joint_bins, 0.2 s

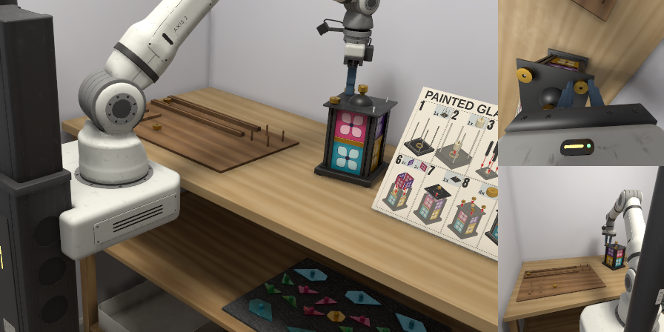R joints 18 37 75 0 68 -139, 659 -190 204, 0 1 -100, 86 51 0, 26. Torso joints 508. Base. Camera -669 -1005 626, 70 60 -39, 67 -74 6

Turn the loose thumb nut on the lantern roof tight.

128 128 129 128 127 214 0 128 128 128 128
